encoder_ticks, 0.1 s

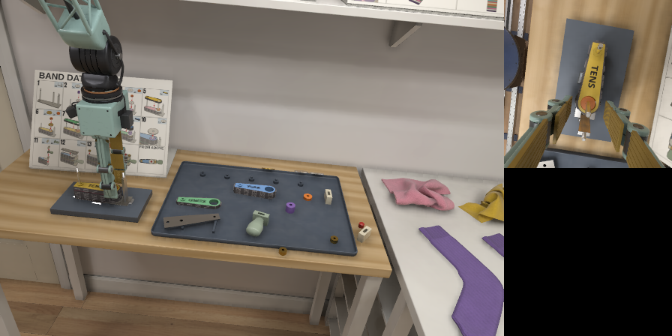R joints 2 31 116 0 33 86, 699 -23 75, 0 0 -100, 100 3 0, 58. Torso joints 23. Base. Camera -104 -395 644, 86 1 -52, 6 -100 8
2071,2403,3367,2046,2420,3032,58,23,0,0,2048

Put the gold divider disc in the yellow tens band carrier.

2120,2404,3360,2074,2427,2890,58,23,0,0,2048
